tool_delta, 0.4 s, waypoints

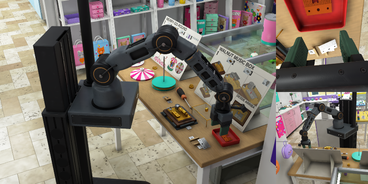R 341 948 1251, -2 100 4, 32 5 -95, 64. Base. Camera 1027, -1 51 86, 100 3 0

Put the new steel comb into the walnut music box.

R398517498518498485501 B500500500
